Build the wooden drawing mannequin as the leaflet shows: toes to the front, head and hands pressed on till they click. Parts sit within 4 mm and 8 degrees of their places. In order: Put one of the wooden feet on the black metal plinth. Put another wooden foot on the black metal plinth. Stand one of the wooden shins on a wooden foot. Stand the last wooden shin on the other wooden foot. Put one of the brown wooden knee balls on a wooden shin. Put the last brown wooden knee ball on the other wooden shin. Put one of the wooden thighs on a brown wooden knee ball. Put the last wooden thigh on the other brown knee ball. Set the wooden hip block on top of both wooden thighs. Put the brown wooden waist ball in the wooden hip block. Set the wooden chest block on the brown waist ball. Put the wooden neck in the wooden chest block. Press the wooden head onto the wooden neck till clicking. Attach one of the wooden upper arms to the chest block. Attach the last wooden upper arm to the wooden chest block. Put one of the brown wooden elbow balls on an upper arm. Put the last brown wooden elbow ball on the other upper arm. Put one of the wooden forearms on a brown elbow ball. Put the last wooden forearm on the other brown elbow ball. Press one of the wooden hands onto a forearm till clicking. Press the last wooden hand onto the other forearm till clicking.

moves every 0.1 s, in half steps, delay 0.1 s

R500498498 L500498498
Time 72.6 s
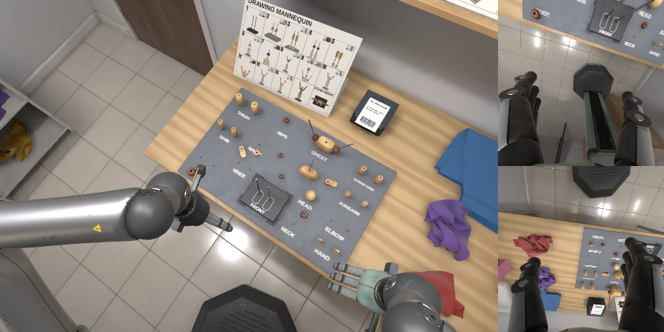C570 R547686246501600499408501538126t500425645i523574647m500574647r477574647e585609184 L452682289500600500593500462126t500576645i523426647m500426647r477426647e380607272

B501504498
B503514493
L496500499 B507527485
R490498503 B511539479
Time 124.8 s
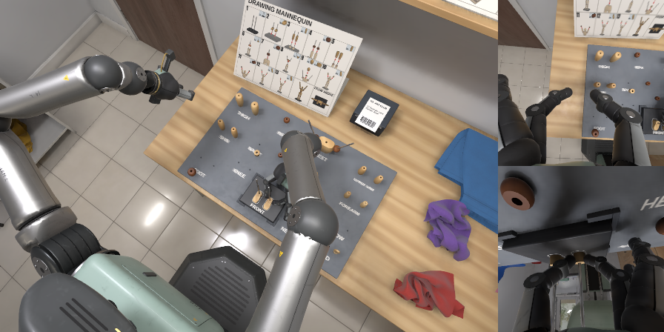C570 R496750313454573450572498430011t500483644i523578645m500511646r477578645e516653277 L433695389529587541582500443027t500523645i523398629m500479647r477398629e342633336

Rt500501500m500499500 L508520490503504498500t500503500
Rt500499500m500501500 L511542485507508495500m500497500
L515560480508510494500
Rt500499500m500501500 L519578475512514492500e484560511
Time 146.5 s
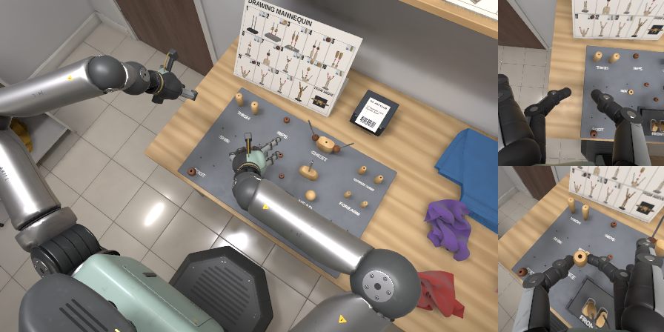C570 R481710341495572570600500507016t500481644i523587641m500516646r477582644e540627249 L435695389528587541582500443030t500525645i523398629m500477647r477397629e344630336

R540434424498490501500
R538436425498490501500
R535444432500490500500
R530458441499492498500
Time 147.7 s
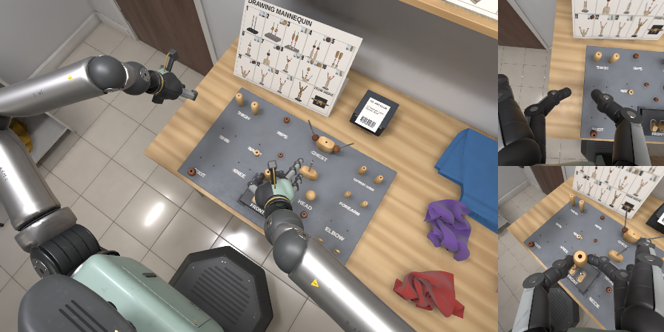C570 R494693316488572568598500518016t500481644i523587641m500516646r477582644e554622215 L435695389528586541582500443030t500525645i523398629m500477647r477397629e344630336

R500500493
R499500488
R501500487502498499500
R500500486
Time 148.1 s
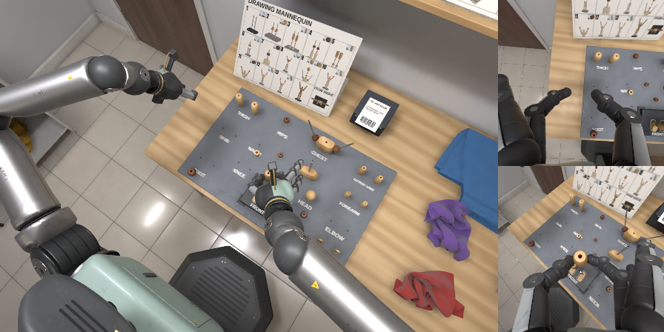C570 R494693315488572568598500518016t500481644i523587641m500516646r477582644e554623213 L435695389528587541582500443030t500525645i523398629m500477647r477397629e344630336

R500502486502500499500e497496492
R499502488e498496494
R499502488
R499504488
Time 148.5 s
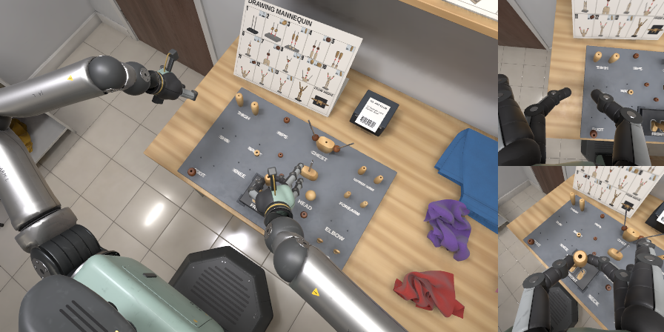C570 R494694312488571569598499518016t500481644i523587641m500516646r477582644e555623211 L435695389528586541582500443030t500525645i523398629m500477647r477397629e344630336

R499506488502500499500
R499508491
R501510494
R501510497
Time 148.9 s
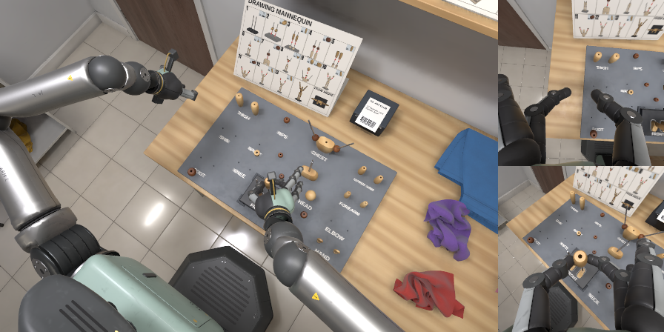C570 R494695311489571569598498518016t500481644i523587641m500516646r477582644e555623211 L435695389528586541582500443030t500525645i523398629m500477647r477397629e344630336

R499510498
R499510498
R501510497
R501506497
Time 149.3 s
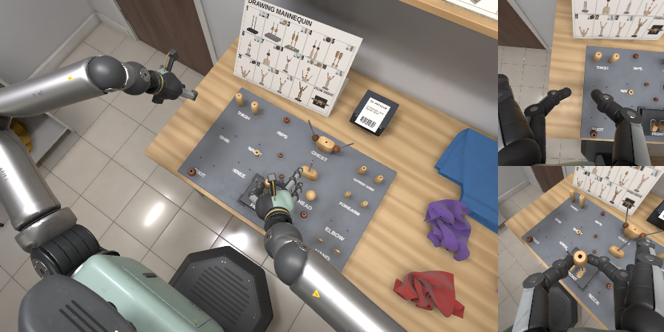C570 R494698311489571569598498518016t500481644i523587641m500516646r477582644e556625212 L435695389528586541582500443030t500525645i523398629m500477647r477397629e344630336

hold
hold
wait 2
R499510498
R501524497
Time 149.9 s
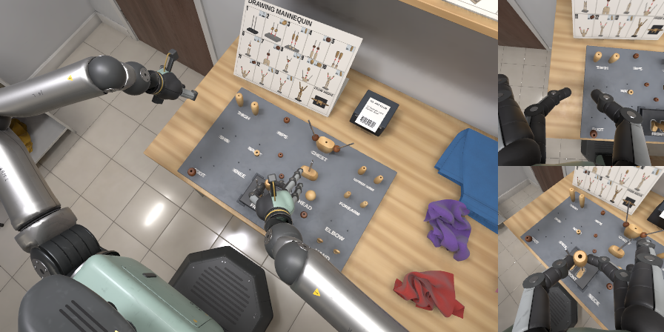C570 R494699311489571569598498518016t500481644i523587641m500516646r477582644e556626213 L435695389528586541582500443030t500525645i523398629m500477647r477397629e344630336

R501542497
R501558497499502498500
R501568497e509532530
R501570497e511540526
